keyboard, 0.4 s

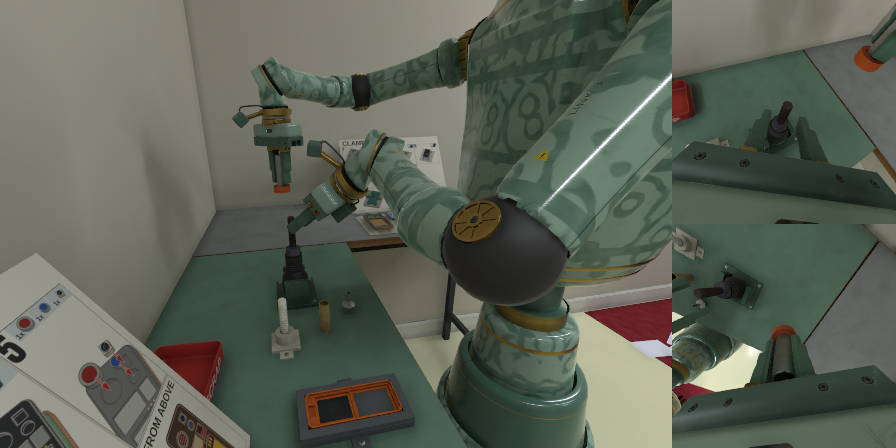R -131 143 739, 1 100 0, -80 0 60, 22. L -75 206 595, -69 64 33, 43 0 90, 36. Base. Camera 374, -1 33 94, 100 2 0

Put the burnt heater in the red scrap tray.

R> x6 L> a17 f16 w9
